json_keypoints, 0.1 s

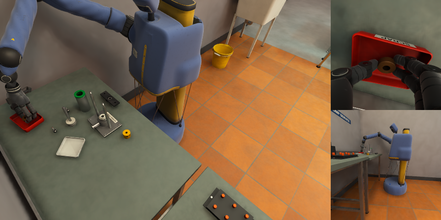R 886 -50 829, 18 10 -98, -50 87 0, 30, tips 0 -27 176, 15 26 177, -15 25 178. Base. Camera 705 942 1697, -42 -50 -76, -79 61 4
{"arm": {"points": [864.3, -61.6, 946.6, 898.1, -71.9, 829.2, 872.9, -28.2, 829.0], "thumb": [0.0, -27.4, 176.2], "index": [15.2, 25.5, 177.2], "middle": [-15.2, 25.5, 177.9]}, "base": [0.0, 0.0, 0.000]}

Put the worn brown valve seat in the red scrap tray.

{"arm": {"points": [864.3, -61.8, 944.6, 894.4, -65.9, 827.2, 876.7, -35.0, 827.0], "thumb": [0.0, -18.1, 173.3], "index": [15.2, 19.4, 175.6], "middle": [-15.2, 18.1, 176.0]}}
